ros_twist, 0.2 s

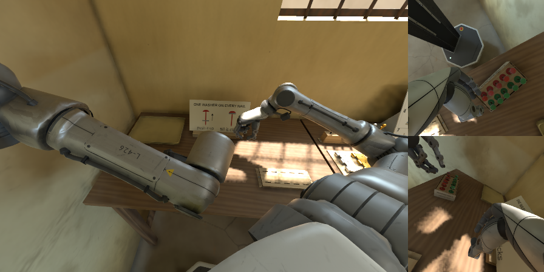R 419 -468 917, -8 8 -99, 72 70 0, 5, tips 17 36 122, 19 66 124, 7 47 80, -11 44 71. L 359 -200 952, 69 -40 -60, 52 -31 80, 24, tips 15 -31 134, 26 -70 135, 7 -71 136, -11 -44 71. Base. Head -34 43. Camera 122 -51 1384, 60 -41 -68, -57 -82 0

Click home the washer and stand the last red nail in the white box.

right_twist: {linear: {x: 0.000, y: 0.000, z: 0.000}, angular: {x: 0.00, y: 0.00, z: 0.00}}
right_gripper: {position: 0.005}
right_thumb: {thumb_x: 0.000, thumb_y: 0.000, thumb_z: 0.000}
right_index: {index_x: 0.000, index_y: 0.000, index_z: 0.000}
right_middle: {middle_x: 0.000, middle_y: 0.000, middle_z: 0.000}
right_ring: {ring_x: 0.000, ring_y: 0.000, ring_z: 0.000}
left_twist: {linear: {x: -0.060, y: 0.039, z: 0.116}, angular: {x: 0.00, y: 0.00, z: 0.00}}
left_gripper: {position: 0.039}
left_thumb: {thumb_x: -0.005, thumb_y: 0.018, thumb_z: 0.000}
left_index: {index_x: 0.000, index_y: -0.017, index_z: 0.000}
left_middle: {middle_x: 0.000, middle_y: -0.018, middle_z: 0.000}
left_ring: {ring_x: 0.000, ring_y: 0.000, ring_z: 0.000}
cmd_vel: {linear: {x: 0.000, y: 0.000}, angular: {z: 0.00}}
head: {pan: 0.00, tilt: 0.00}
